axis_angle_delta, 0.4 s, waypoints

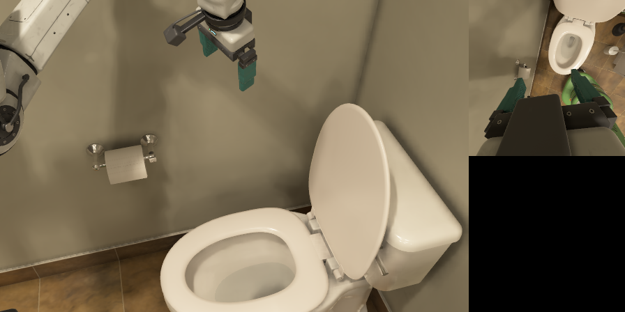R 378 -425 1091, 30 -11 -95, -87 -43 -22, 94. Camera -299 -262 1562, 68 -17 -71, -25 -97 -1

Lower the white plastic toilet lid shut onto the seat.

position: -1.3 -6.8 -2.2; rotation: 0.05 -0.27 -0.96 26.5
